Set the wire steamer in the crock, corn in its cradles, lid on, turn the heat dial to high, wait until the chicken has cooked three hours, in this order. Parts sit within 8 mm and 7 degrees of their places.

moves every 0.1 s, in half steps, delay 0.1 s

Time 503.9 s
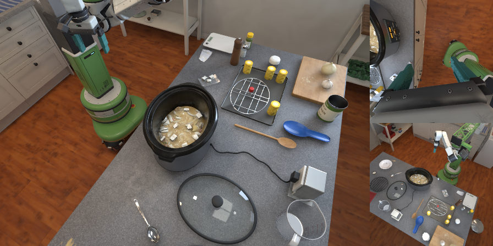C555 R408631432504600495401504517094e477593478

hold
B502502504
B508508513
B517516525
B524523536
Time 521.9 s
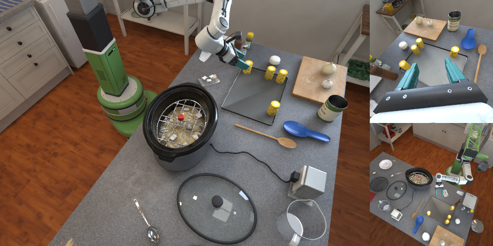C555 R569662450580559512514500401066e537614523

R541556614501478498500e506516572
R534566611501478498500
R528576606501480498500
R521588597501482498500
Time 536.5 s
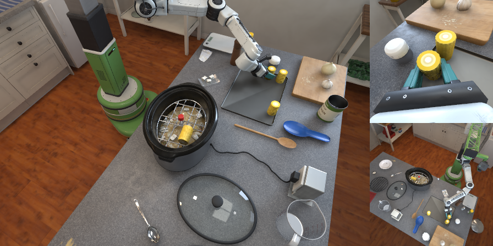C555 R623714484581556519523500403046e539645539

R499412497e504442515
R492396480495498502500
R483390458487496504500
R471398432481494506500
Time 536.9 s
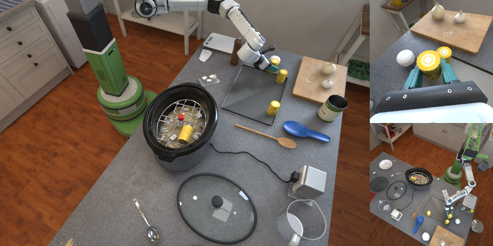C555 R622698483580556519523499403046e540635541

R461410411476494508500
R451424397472492511500e498470450
R445436394471490513500e495472442
R438444391470490514500
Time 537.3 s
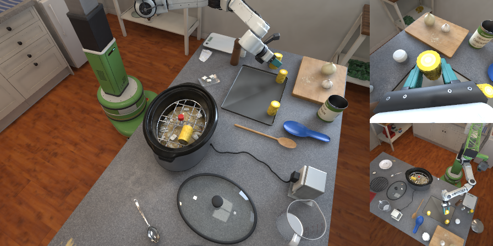C555 R615679466576564512528484405046e540627535

R434454391470492516500
R429460391470492516500
R422464392470490519500
R415468393470490519500e487492433
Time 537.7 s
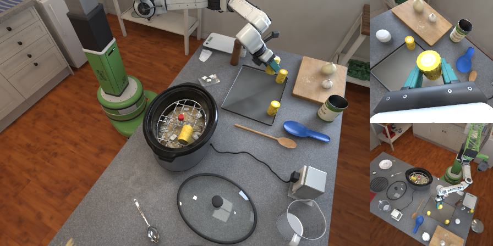C555 R601669443567574502537468413046e539625522

R413472396470490521500e485492437
R408474398470490523500e482498437
R404478401472490524500e480504437
R398482404474490525500e479506440
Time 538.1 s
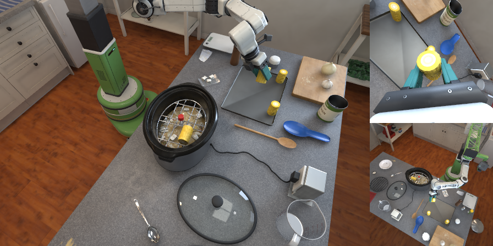C555 R583663421555583490550458424046e535624508

R394484409473490527500e479506445
R391488414475490528500e478508446
R387488417475490528500e477512448
R384490420477490529500e475516452
